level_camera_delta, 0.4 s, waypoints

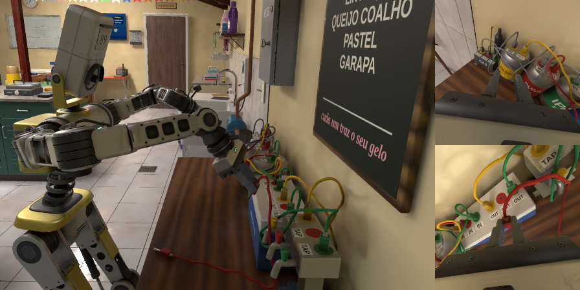R 98 341 797, 62 78 2, -29 26 -92, 17. L 2 299 1355, 81 48 34, 39 -1 -92, 32. Base. Camera 553, 1 28 96, 100 -2 0

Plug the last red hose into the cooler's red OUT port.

R547489500480482480483 L500500500500501500500 B500500500
